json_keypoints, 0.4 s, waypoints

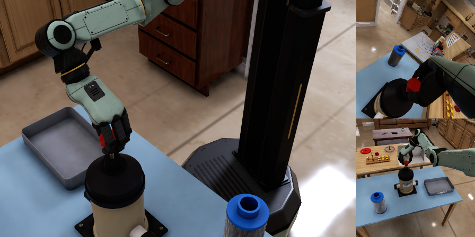R 672 322 376, 0 0 -100, -35 94 0, 40, tips 19 27 148, 28 86 150, 6 86 150, -16 80 146. Camera 904 1093 1155, -35 -65 -67, -88 47 1
{"arm": {"points": [671.3, 322.9, 496.0, 682.1, 294.5, 376.1, 661.0, 350.5, 375.9], "thumb": [18.7, 27.0, 148.3], "index": [28.4, 86.1, 150.3], "middle": [5.5, 85.7, 149.8], "ring": [-16.1, 79.7, 145.6]}}

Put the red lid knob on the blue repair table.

{"arm": {"points": [644.0, 291.5, 506.0, 649.5, 269.7, 386.0, 638.6, 313.6, 386.0], "thumb": [23.8, 63.0, 137.3], "index": [26.0, 62.2, 143.3], "middle": [6.0, 74.5, 146.5], "ring": [-16.1, 79.3, 145.6]}}
